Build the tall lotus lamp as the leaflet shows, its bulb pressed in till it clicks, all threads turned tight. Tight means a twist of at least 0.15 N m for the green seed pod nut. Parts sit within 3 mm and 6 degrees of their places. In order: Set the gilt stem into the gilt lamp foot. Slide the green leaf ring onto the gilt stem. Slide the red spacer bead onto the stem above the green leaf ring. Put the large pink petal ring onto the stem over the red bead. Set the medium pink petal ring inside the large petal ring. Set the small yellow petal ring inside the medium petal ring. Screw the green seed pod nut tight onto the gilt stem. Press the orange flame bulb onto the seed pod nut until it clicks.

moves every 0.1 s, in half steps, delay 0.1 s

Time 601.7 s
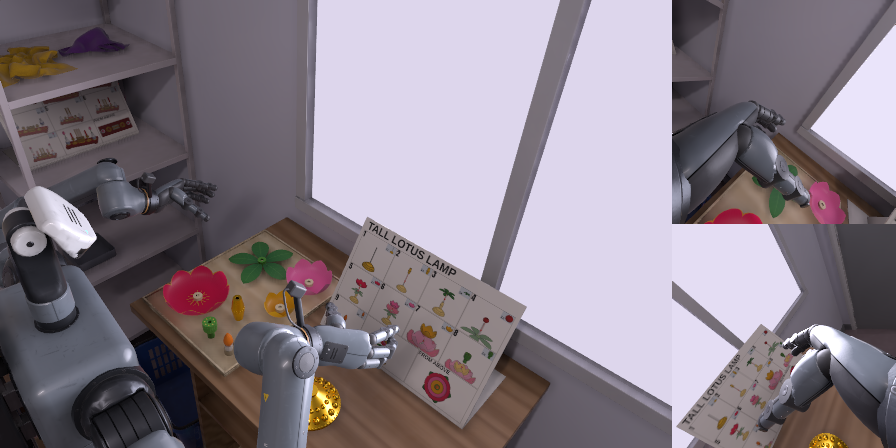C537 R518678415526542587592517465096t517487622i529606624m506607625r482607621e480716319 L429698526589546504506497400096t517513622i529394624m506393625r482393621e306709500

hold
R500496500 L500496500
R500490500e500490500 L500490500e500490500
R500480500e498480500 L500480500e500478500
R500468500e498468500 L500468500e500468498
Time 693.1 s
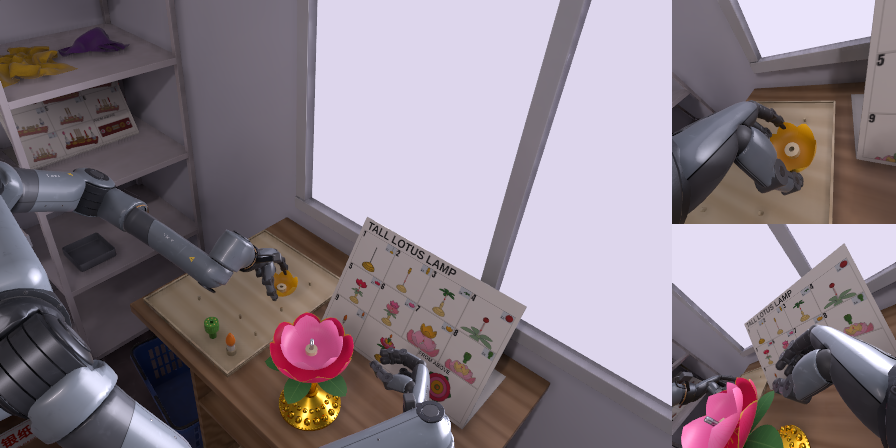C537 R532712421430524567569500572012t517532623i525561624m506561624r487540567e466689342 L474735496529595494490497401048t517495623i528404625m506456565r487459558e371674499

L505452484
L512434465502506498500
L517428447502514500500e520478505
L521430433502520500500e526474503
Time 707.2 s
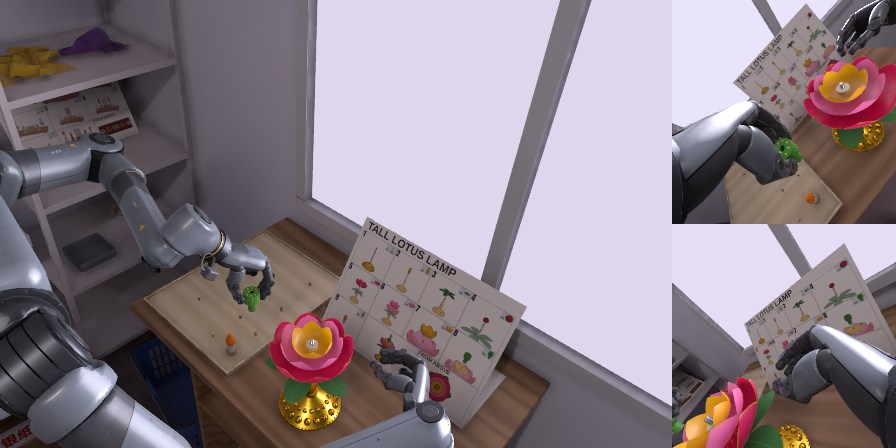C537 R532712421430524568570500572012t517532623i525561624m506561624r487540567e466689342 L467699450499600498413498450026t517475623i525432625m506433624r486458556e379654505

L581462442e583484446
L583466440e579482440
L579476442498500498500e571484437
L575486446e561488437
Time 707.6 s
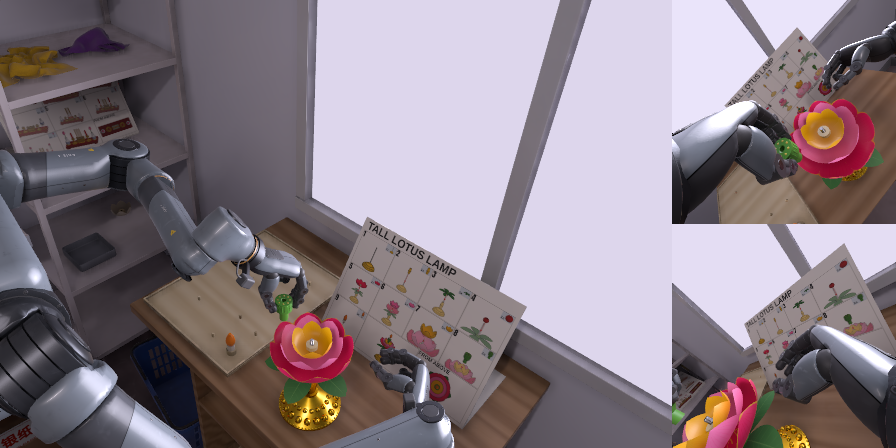C537 R532712421430524567570500572012t517532623i525561624m506561624r487540567e466689342 L485692437499600497413498450026t517475623i525432625m506433624r486458556e397651493

L562500455e547496442
L539516472e528500461
L521520487
L506512498
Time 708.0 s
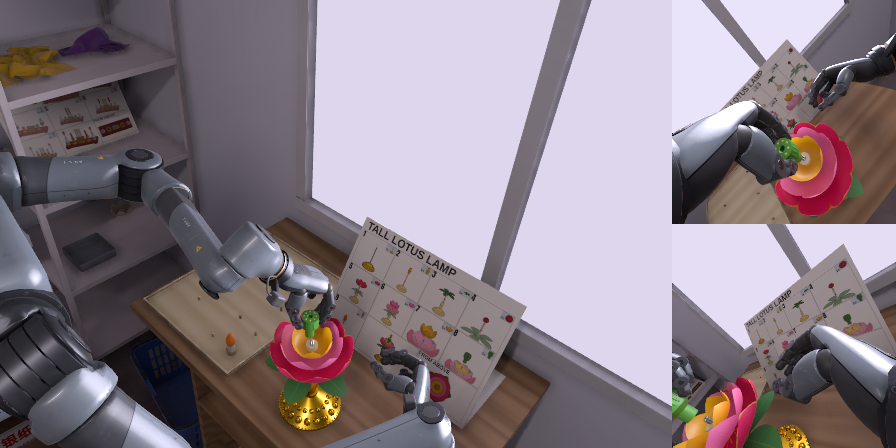C537 R532712421430524568570500572012t517532623i525561624m506561624r487540567e466689342 L496693428500600497413498450026t517475623i525432625m506433624r486458556e408649481

hold
hold
hold
L502508502
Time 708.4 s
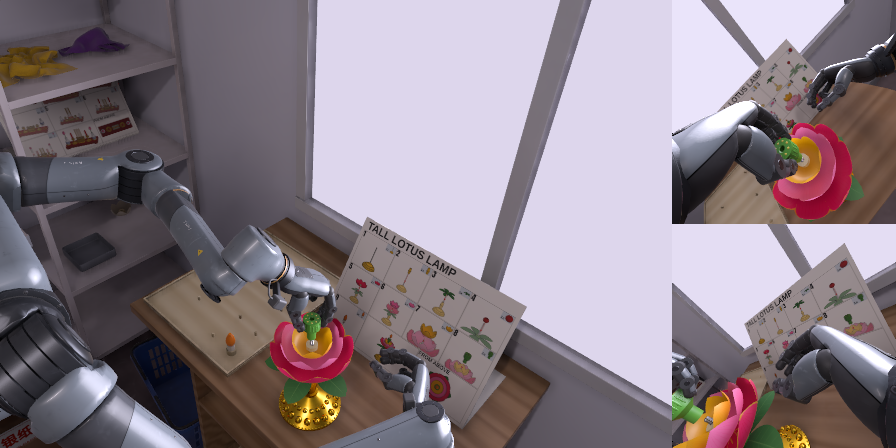C537 R532712421430524567569500572012t517532623i525561624m506561624r487540567e466689342 L497694429500600497413499450026t517475623i525432625m506433624r486458556e408650480

L502516504
L502516502502500502500
L500512502
L500512500500500500500
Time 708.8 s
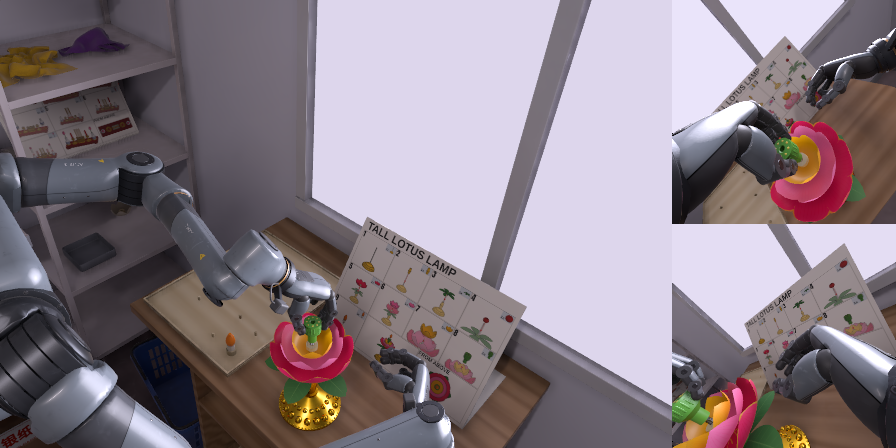C537 R532712421430524567569500572012t517532623i525561624m506561624r487540567e466689342 L497697429500600497413498450026t517475623i525432625m506433624r486458556e408651480

L500514500
L498510500
hold
hold
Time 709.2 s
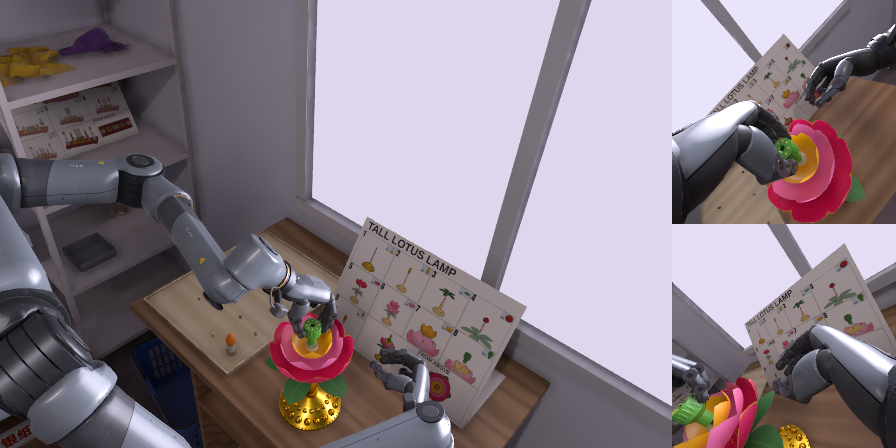C537 R532712421430524567569500572012t517532623i525561624m506561624r487540567e466689342 L497699429500600497413499450026t517475623i525432625m506433624r486458556e408652480

R501512488498500496500t500497500i500503500m500504500 L500502498504532500500
R497526476497500490500t500491500i501509500m500510500 L500502496506566500500
R496534470495498484500t500486500i501514500m500514500 L498500496504580502500t502486497m500506498
R494540468495498480500t500483500i502517500m500516500 L498500496502584502500e476480537
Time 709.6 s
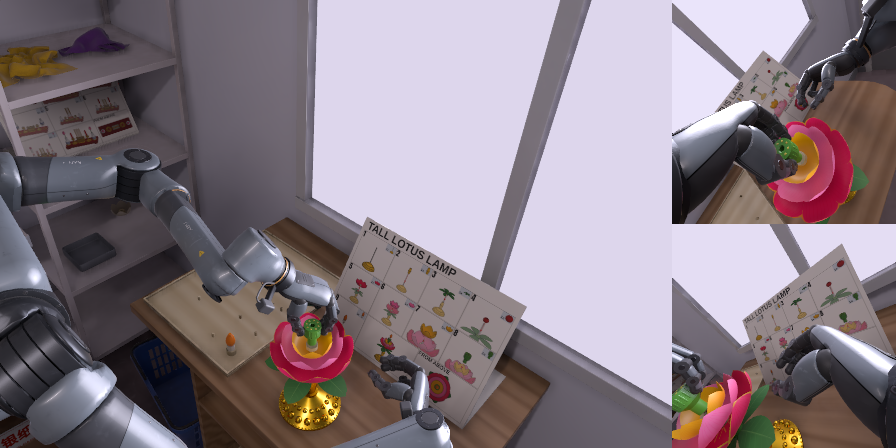C537 R532716418431529567569498572023t517527623i525567624m506567624r487540567e465690341 L497699429499600500402499479026t517475623i525432625m506433624r486458556e405651483

R488546463493500476500i501512500 L498500496500586500500
R482550465491500474500 L498498496500586500500t501490498i500506498m500504498
R471552471491498474500e470516468 L498498498500584500500t501497500i500502500m500501500
R463556478493498476500m500501500e464518468 L498500498500572500500t500501500i500499500m500499500
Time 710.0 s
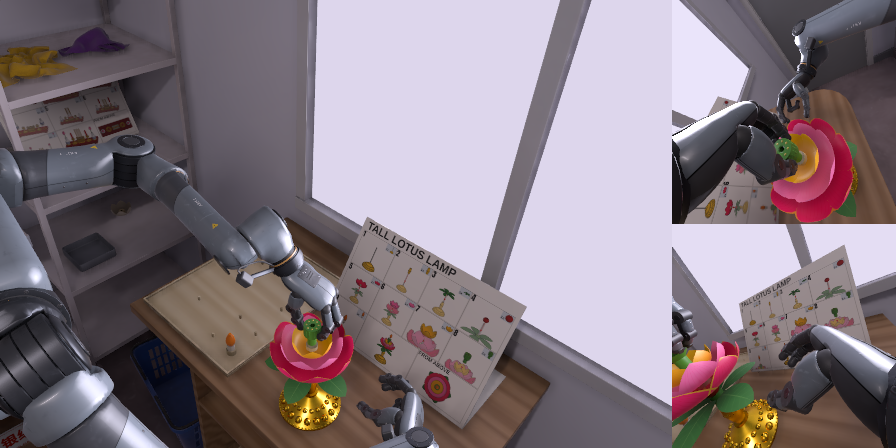C537 R529726411438545564568489573051t516513623i527581624m506580625r487540567e461692336 L497699429499600501409498541027t516476623i525432624m506433624r486458556e402647490

R456554490497500484500 L498498498500514500500i500499500m500499500e498508500
R452548504 L498500498500450500500t500501500i500498500m500498500
R447542517504500502500 L498500498500414500500t501502500i500497500m500498500
R440538529510500508500 L500500500500398498500t501503500i500496500m500497500
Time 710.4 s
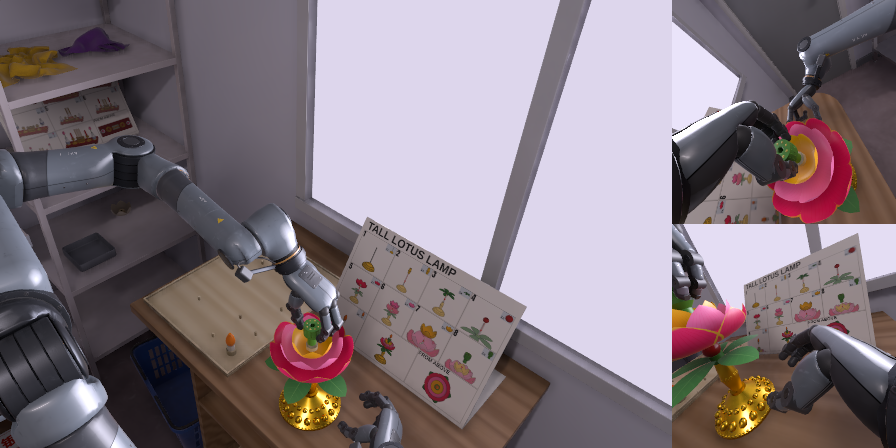C537 R519738410442551563566484573052t516512623i527581624m506581625r487540567e453696331 L497699428498600501407498538031t516478624i526430625m506430625r486458556e402647490

R438532539511500513500 L502500500500392498500t500502500
R440522545509500510500 L502500500500390498500
R448512545506500506500 L502498500502390498500e546508428
R456508540 L500498500502388498500m500499500r500501503
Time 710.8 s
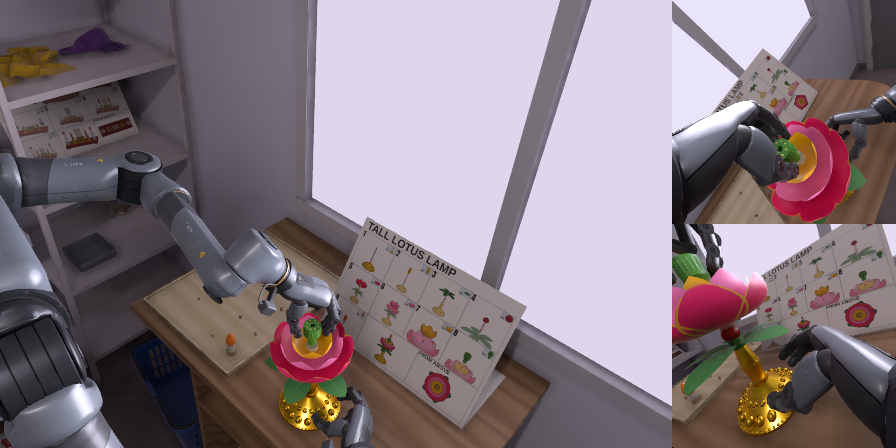C537 R506744419439542567567484572052t516512623i527581624m506581625r487540567e444702333 L497699428498600499408498461036t517480624i526427625m506428625r486458556e406651482

R466504532 L500500500502388500500r500501505e549488406
R475504523 L500502500502390500500r500501505e549454404
R485504515 L500498500504404500500t500494500i500505500m500501500r500501508e538436412
R494510506 L500496500502430500500t500495500e526450429
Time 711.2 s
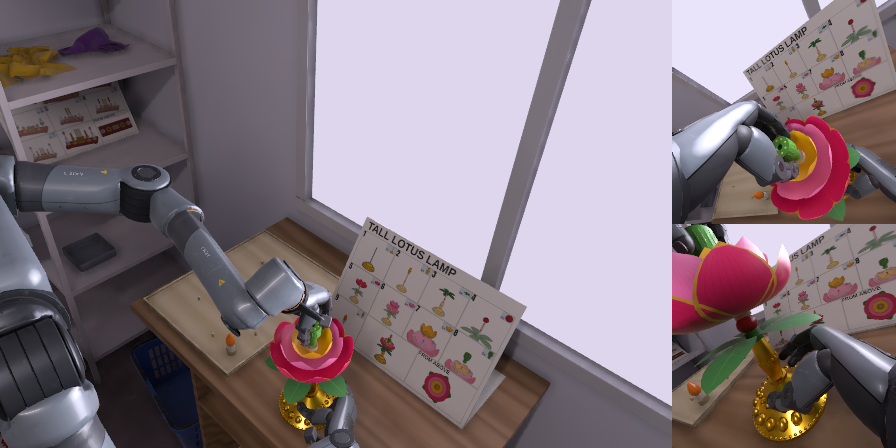C537 R500745425439542567568484572052t516512623i527581624m506581625r487540567e440704334 L497699428499600499466498406036t516480624i526427625m506427625r487459561e416648464

R498512502t501503500i500499500m500499500 L500496500502470498500t500495500i500502500e512460467
R498512502t501507500i500497500m500497500r500500499 L498496500502512498500t500496500i500499500e501454510
R498514500t500501500i500499500m500499500r500499500 L498496500500552500500i500503499m500503499e489454552
R496518498t500503500i500499500m500498500r500500499 L498496500500584500500t501494499i499506499m500505499r500500497
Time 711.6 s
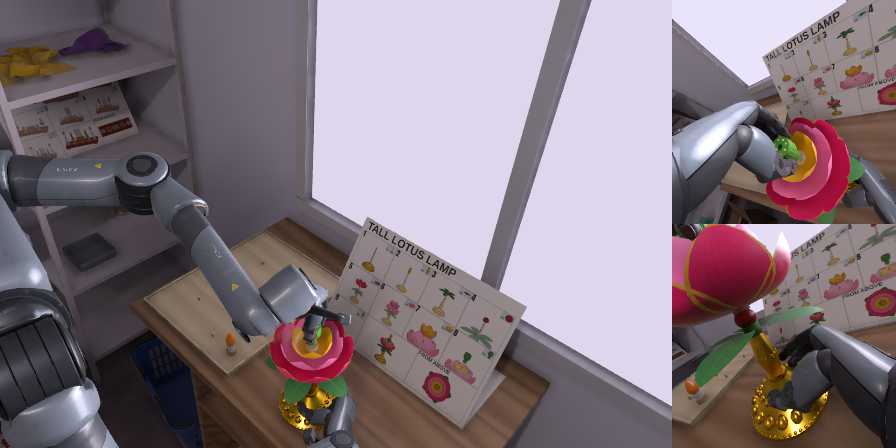C537 R500747426439541567567483572048t517516623i527579624m506581624r487540566e440704336 L497699428499600500476500403030t517474624i526428625m506427625r487459567e419637456

R496520500t499505500i500498500m500496500r500500498 L500498500500604500500t501490497i499509498m500507498e467472592
R498518500r500500497 L502500500500610502500t501490497m500507498r500500497
Rr500500497 L502498500500588500500t501489497i499508499m500508498r500500497e467482566
L502498498498542500500r500500497
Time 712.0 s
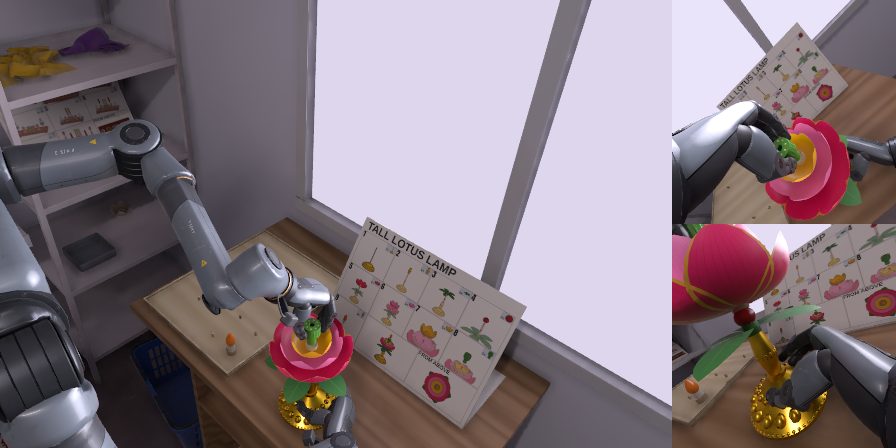C537 R500747426439541568567482572048t520516624i526578624m506583625r487540564e440705336 L497699428499600501417499445026t516473623i526430625m506429625r487459564e413631475

L504498498498510500500r500500497
Rr500501498 Lt501490498m500507498r500500497
Lt502489497
R498518498 L504500498500522500500r500499497
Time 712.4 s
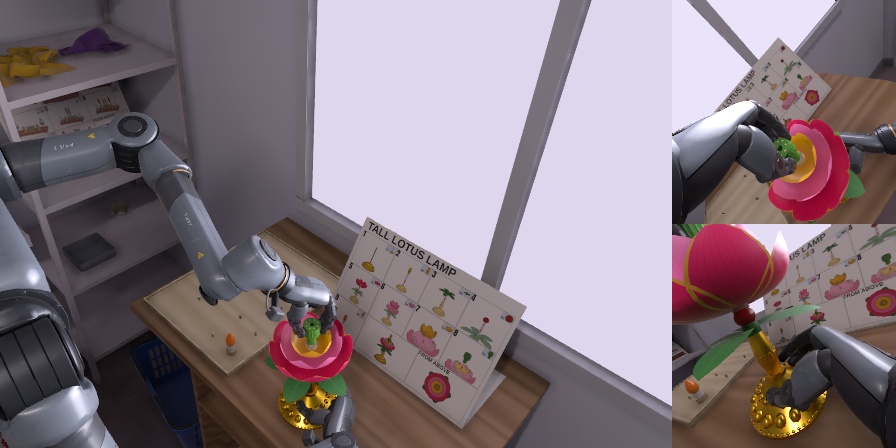C537 R499747426439541568567482572048t520516624i526577624m506583625r487541562e440704337 L497699429499600501411499454026t516473623i526431625m506429625r487459560e411630479

R498522498 L504500498500562502500
R498524498 L502500500500592502500t503488497e466492548
L502500500498604500500r500499499e468480540
L502502500498600500500t501494499i500503499m500503499e481456517
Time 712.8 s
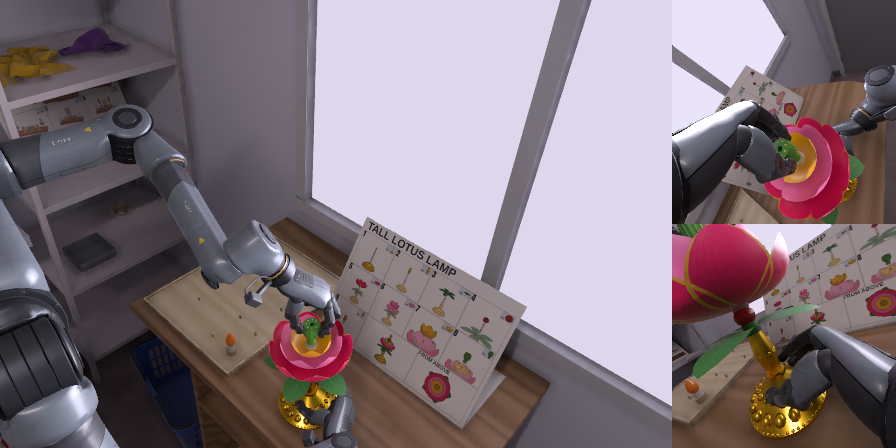C537 R499747426439541568567481572048t521516624i526577624m506584625r487541561e440704337 L496699429498600502400498502026t516473623i525431625m506429625r487458557e406629485

L504500500500584500500t499500500i500499500m500499500r500500501
L506500500500570500500t500501500r500501501
L506500500500550500500t500501500i500498500m500498500
L506502502500500502500t500501500i500497500m500497500
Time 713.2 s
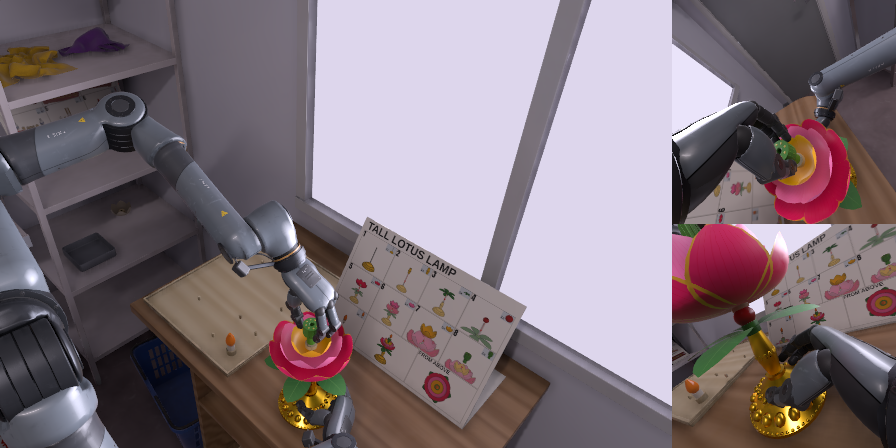C537 R499747426439541568567481572047t521517624i526577624m506585625r487541561e440704337 L496699428500600501419499558030t516476624i526431625m506429625r487458558e404623487

L506502504500456502500t499501499i500497500m500497500e498494502
L506502502500436500500t499501499i500497500
L504504500500424500500
L504504500498412500500t501502500m500501500r500501503
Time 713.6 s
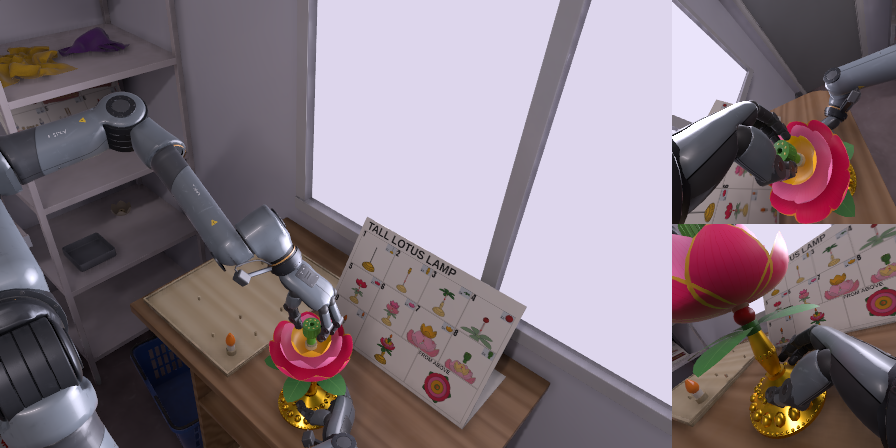C537 R499747426439541568567481572047t521517624i526577624m506585625r487541561e440704337 L496699429499600502405498530035t515477623i526427625m506425625r487459558e404624487

L506502502498402500500r500501505
L506502500500396500500r500501506e537512450
L506504500500392500500r500500505
L506504500500392500500e546512418
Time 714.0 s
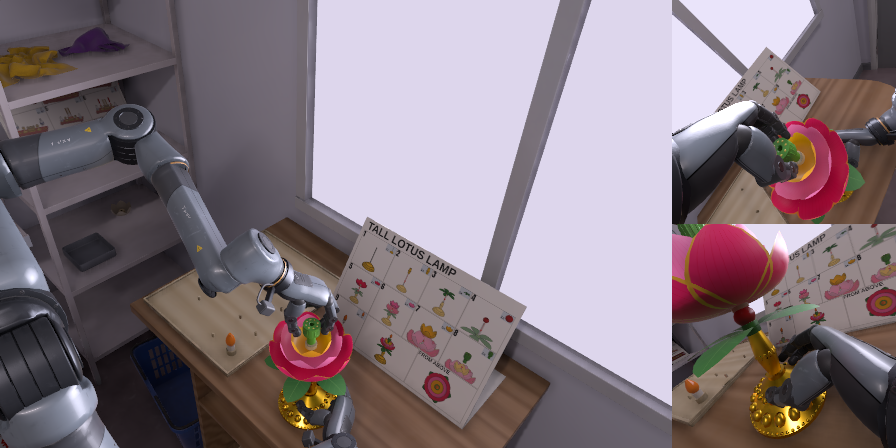C537 R499747426439541568567481572047t521517624i526577624m506585625r487541561e440704337 L496699429499600500409499458036t516479623i526426625m506426625r487460563e409627481

L506504502500390500500
L504504502500390502500i500502499m500502499r500500502e539524400
L502506502500406504500t500496501i499506500e529514405
L502504500500436502500m500501500e518498427
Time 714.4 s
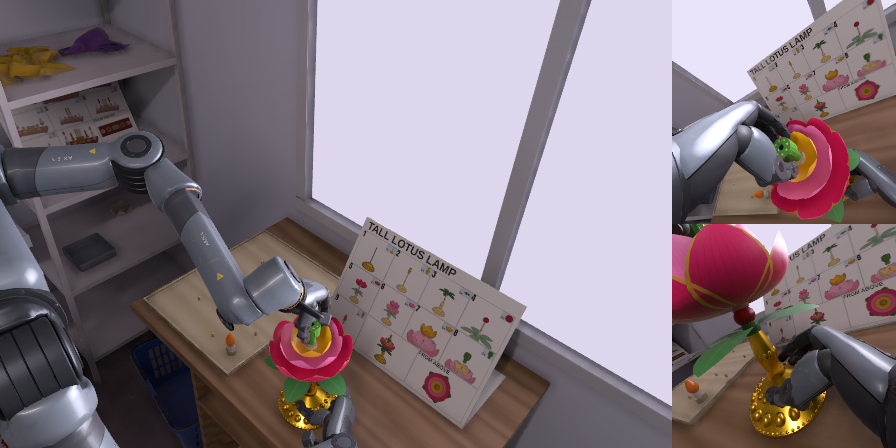C537 R499747426439541568567481572047t521517624i526577624m506585625r487541561e440704337 L497699429500600499467499405035t516479623i526427625m506427625r487460566e418631463

L502502500500474502500i500499500
R498522498494500502500 L500502500500514502500i500502500
L500504502500554502500t501496499i500505499m500503499r500500499
L502502502500586502500t501492498i499508499m500505499r500500497
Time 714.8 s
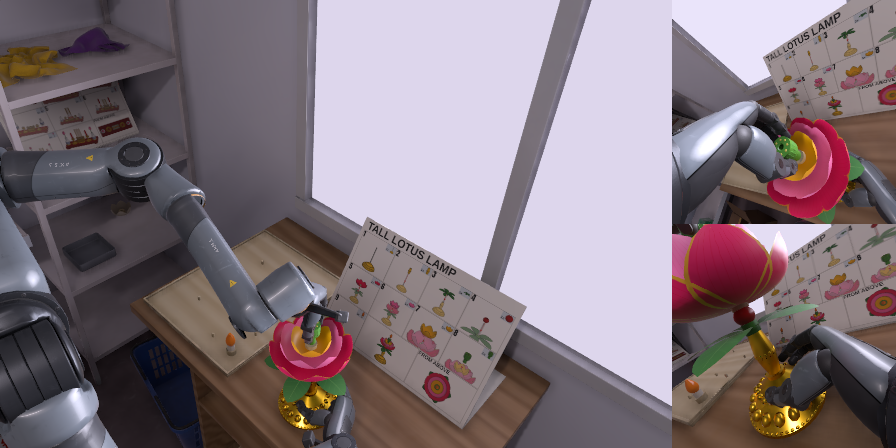C537 R499748426439541568567481572048t521517624i526577624m506585625r487541561e440705337 L497698429500600500475500403032t516475624i526427625m506427625r487460567e420630456

L502502500500604502500t501488497i499510498m500507498e468468588
L502502498500608500500r500500497
L502502498500608500500t501489497i499510498m500506498r500500497e458476578
L502502498498608502500r500500497
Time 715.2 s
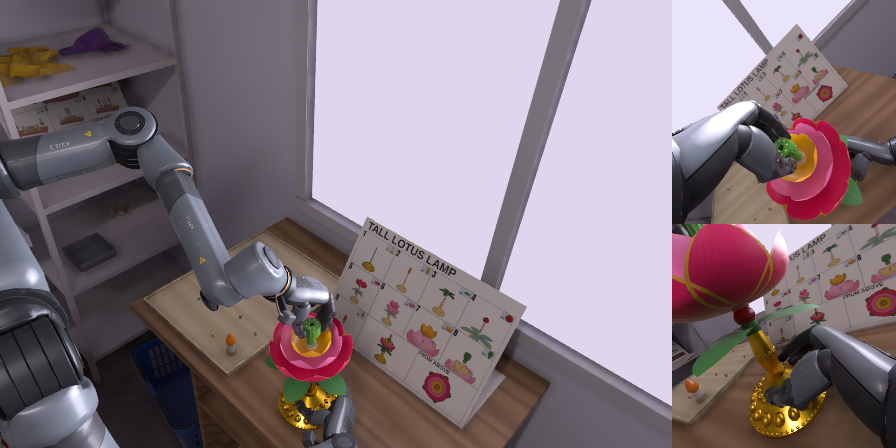C537 R499747426439541568567481572048t521517624i526577624m506585625r487541561e440704337 L496699429499600501415500447026t516472623i526430625m506429624r487460563e413624474

L504502498498604502500r500500497
L504502498498598502500t503489497r500500497e472492537
L502502498500592502500t502493499i500505499m500503499r500500499e483476515
L504502498500580500500t501498500i500501500m500501500r500500501e494474500
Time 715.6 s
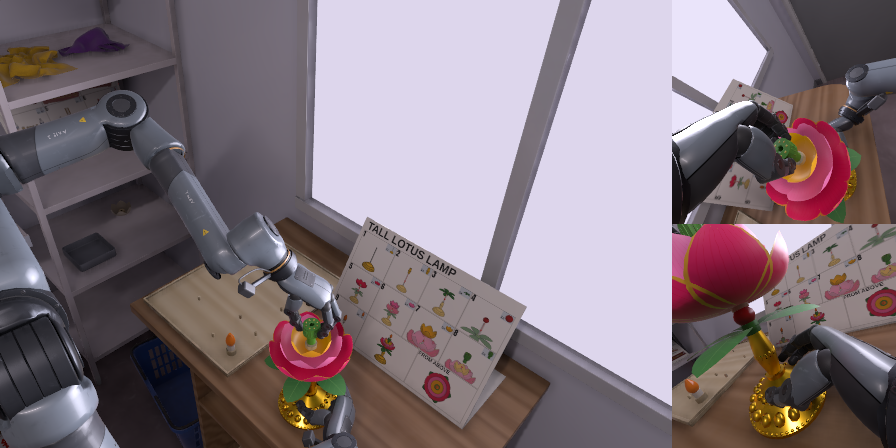C537 R499747426439541568567481572048t521517624i526577624m506585625r487541561e440704337 L496699429498600501402498520026t515473623i526431625m506430624r487460560e405622485

L504502498498568500500t500501500i500499500m500499500r500500502
L504502498498558500500i500497500m500498500
L506502500500516500500t500501500i500496500m500497500e502514502
L506502502500466502500t500501500i500496500m500496500e498490500
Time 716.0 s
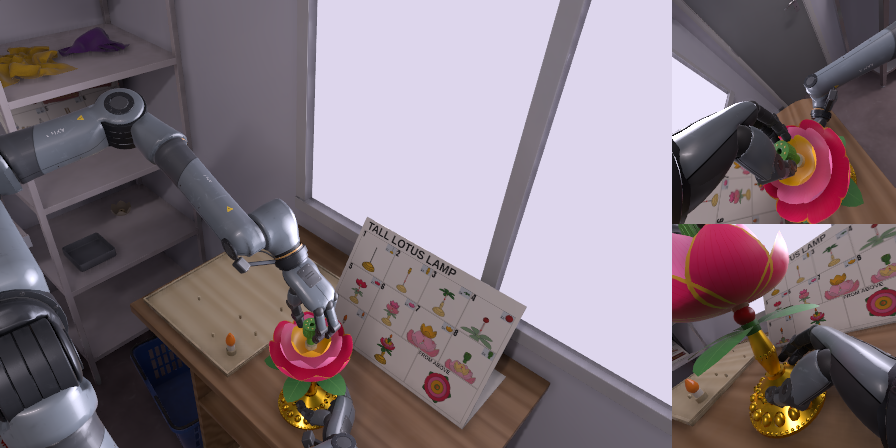C537 R499748426439541568567481572048t521517624i526577624m506585625r487541561e440704337 L496699429500600501421499562031t515476623i526429625m506428624r487460561e405621486

L504504502500440502500m500499500
L504504500500430500500t500500499m500501500
L506504500500420500500t501501500r500500502
L508502500498410500500t501502500r500500503
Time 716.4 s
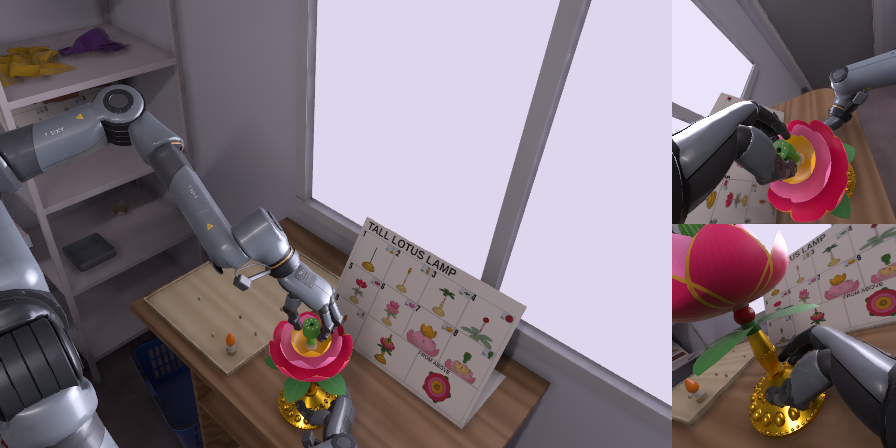C537 R499748426439541568567481572048t521517624i526577624m506585625r487541561e440704337 L496699429499600501402498521033t515476623i526426625m506427624r487460561e405619485

L506502500498400498500r500500503e530510459
L506502500500394500500
L506504500500392500500
L506504500500390500500e544520414
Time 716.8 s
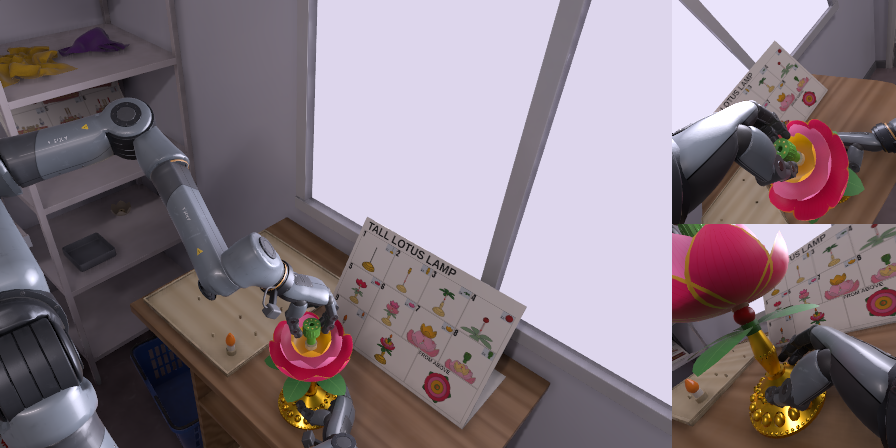C537 R499748426439541568567481572048t521517624i526577624m506585625r487541561e440704337 L496698429499600500414499449035t516478623i526426625m506427624r487460565e411622478

L504504502500390502500
L502504502500398502500t501497500i500505499m500500501r500500502
L500506502500420502500t501496500i499506499m500499500e524526421
L502504500500452502500m500499500
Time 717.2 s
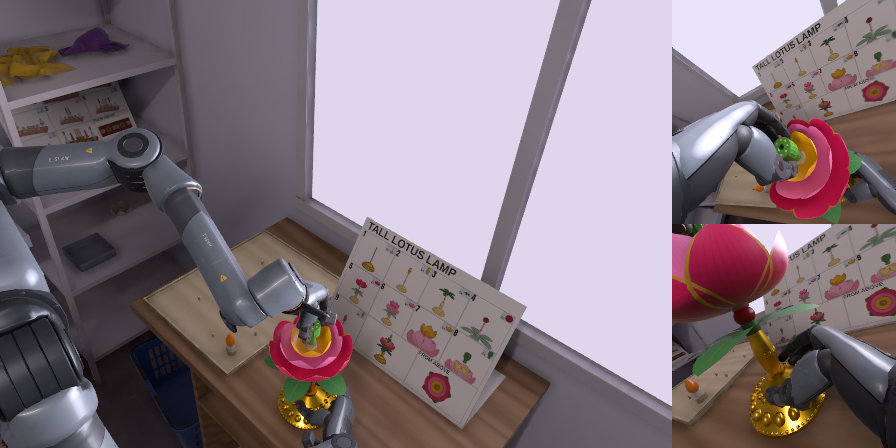C537 R499748426439541568567481572048t521517624i526577624m506585625r487541561e440704337 L497699429500600500474500404033t516477623i526428625m506426625r487460566e419628460

L502504500500494502500t500496500i500499500m500500499
L502504500500534502500t500501500i500501500m500501500
L502502500500572502500t500498499i500503499m500503499r500500499
L502502500500598502500t501494498i500506499m500505499r500500497e472464585
